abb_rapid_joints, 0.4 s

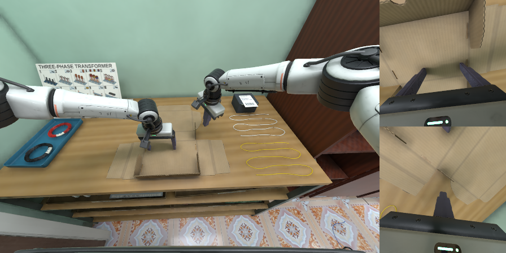R joints 99 11 -121 66 -76 61 -70, 602 -82 67, 18 2 -98, 84 52 16, 0. L joints 94 29 -116 97 -98 63 -107, 491 135 16, 15 1 -99, -4 100 0, 110. Torso joints 400. Base. Head 0 47. Camera 147 0 529, 68 0 -73, 0 -100 0
T_ROB_R: MoveAbsJ [99.3,11.0,-120.6,65.6,-76.3,60.9,-70.3], vmax, fine, tool0;
T_ROB_R: g_MoveTo 0.0;
T_ROB_L: MoveAbsJ [94.2,29.1,-116.4,97.0,-97.9,62.6,-107.0], vmax, fine, tool0;
T_ROB_L: g_MoveTo 109.6;
Set_torso [400.0];
Set_base [0.0,0.0,0.0];
Set_head [0.1,47.1];

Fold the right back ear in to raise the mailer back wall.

T_ROB_R: MoveAbsJ [100.0,6.4,-124.7,63.8,-77.5,55.3,-39.3], vmax, fine, tool0;
T_ROB_L: MoveAbsJ [93.0,28.9,-117.1,96.3,-98.6,61.6,-107.2], vmax, fine, tool0;
Set_head [0.1,46.9];
